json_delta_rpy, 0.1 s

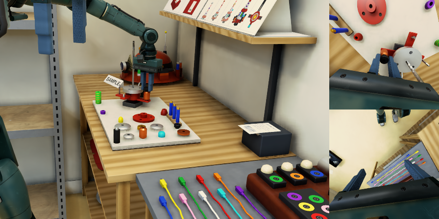R 381 -169 1176, 0 0 -100, 0 100 0, 110. L 312 695 864, 0 0 -100, -95 33 0, 23. Base. Camera 659 -739 1273, -18 93 -32, 98 20 4

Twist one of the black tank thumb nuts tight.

{"left": {"position": {"x": -0.4, "y": 1.2, "z": 0.0}, "rotation": {"roll": 0.0, "pitch": 0.0, "yaw": -11.4}, "grip": 0.13}}
